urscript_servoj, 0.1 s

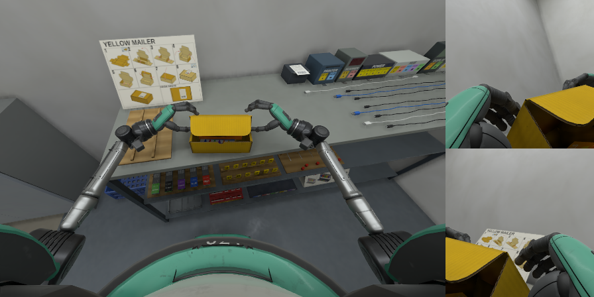R joints 13 28 -11 91 121 -48 -64, 517 -108 981, 24 84 -48, 56 29 78, 57, tips 14 11 125, 21 84 126, 4 83 126, -12 80 122, -28 84 111. L joints 14 29 -12 89 124 -50 -68, 516 111 975, 23 -84 -49, -51 33 -79, 45, tips 15 -17 124, 21 -77 126, 4 -77 125, -12 -77 121, -27 -79 109. Torso joints 313. Base. Head 0 50. Camera 102 0 1360, 59 0 -80, 0 -100 0
servoj([0.2229, 0.4925, -0.1936, 1.5949, 2.1186, -0.8307, -1.1126]) # right
rq_move(103) # right
set_thumb([0.014, 0.011, 0.125]) # right
set_index([0.021, 0.084, 0.126]) # right
set_middle([0.004, 0.083, 0.126]) # right
set_ring([-0.012, 0.080, 0.122]) # right
set_little([-0.028, 0.084, 0.111]) # right
servoj([0.2444, 0.5089, -0.2100, 1.5566, 2.1567, -0.8723, -1.1912]) # left
rq_move(135) # left
set_thumb([0.015, -0.017, 0.124]) # left
set_index([0.021, -0.077, 0.126]) # left
set_middle([0.004, -0.077, 0.125]) # left
set_ring([-0.012, -0.077, 0.121]) # left
set_little([-0.027, -0.079, 0.109]) # left
set_torso([0.313])
set_base([0.000, 0.000, 0.0000])
set_head([-0.0013, 0.8741])

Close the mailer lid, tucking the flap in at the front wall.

servoj([0.2041, 0.5234, -0.1778, 1.6215, 2.1311, -0.8059, -1.0410]) # right
rq_move(53) # right
set_thumb([0.015, 0.001, 0.124]) # right
set_index([0.021, 0.091, 0.125]) # right
set_middle([0.004, 0.092, 0.125]) # right
set_ring([-0.012, 0.092, 0.121]) # right
set_little([-0.028, 0.092, 0.108]) # right
servoj([0.2308, 0.5148, -0.1984, 1.5684, 2.1583, -0.8691, -1.1890]) # left
rq_move(138) # left
set_index([0.021, -0.076, 0.125]) # left
set_base([0.000, 0.000, -0.0004])
set_head([0.0007, 0.8726])
